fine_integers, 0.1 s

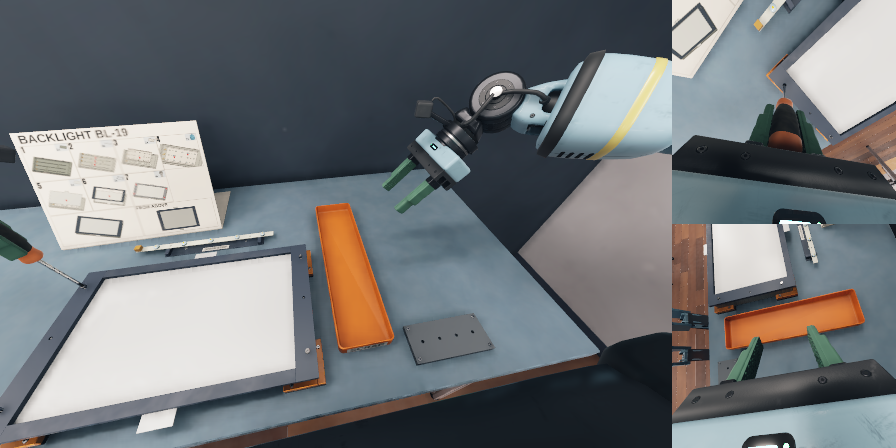R 516 -196 215, 1 64 -76, 100 0 1, 62. L 521 482 195, 1 -1 -100, -82 -57 0, 29. Base. Head -10 45. Camera 183 -15 489, 70 -13 -70, -18 -98 0
51568,-19562,21505,-18140,-18234,-6734,6249,52084,48233,19524,27812,-14571,214,2898,0,0,0,-1781,7803

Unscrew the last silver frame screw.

51603,-19530,21470,-18142,-18235,-6722,6249,51986,48154,19324,30503,-7279,102,0,15,22,4,-1777,7802
